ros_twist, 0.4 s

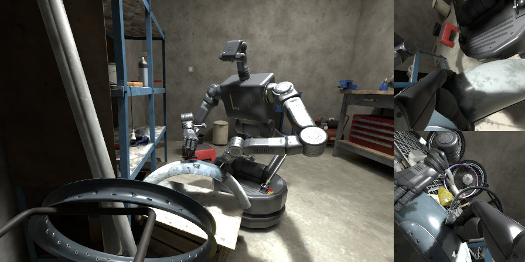R 529 -69 541, 28 12 -95, 43 87 24, 0, tips 15 38 125, 21 50 126, 5 49 126, -12 47 121, -28 49 109. L 422 42 423, 31 -21 -92, 72 69 9, 96, tips 15 20 118, 21 -111 121, 4 -112 122, -12 -112 118, -28 -107 101. Camera 1162 565 869, -71 -67 -22, -69 72 2

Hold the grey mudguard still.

right_twist: {linear: {x: -0.001, y: -0.002, z: -0.015}, angular: {x: 0.00, y: 0.00, z: 0.00}}
right_gripper: {position: 0.023}
right_thumb: {thumb_x: -0.005, thumb_y: -0.074, thumb_z: 0.011}
right_index: {index_x: 0.000, index_y: 0.055, index_z: 0.005}
right_middle: {middle_x: 0.000, middle_y: 0.058, middle_z: 0.004}
right_ring: {ring_x: -0.001, ring_y: 0.052, ring_z: 0.001}
right_little: {little_x: -0.001, little_y: 0.048, little_z: 0.001}
left_twist: {linear: {x: 0.000, y: 0.000, z: 0.000}, angular: {x: 0.00, y: 0.00, z: 0.00}}
left_gripper: {position: 0.096}
left_thumb: {thumb_x: 0.000, thumb_y: 0.000, thumb_z: 0.000}
left_index: {index_x: 0.000, index_y: 0.000, index_z: 0.000}
left_middle: {middle_x: 0.000, middle_y: 0.000, middle_z: 0.000}
left_ring: {ring_x: 0.000, ring_y: 0.000, ring_z: 0.000}
left_little: {little_x: 0.000, little_y: 0.000, little_z: 0.000}
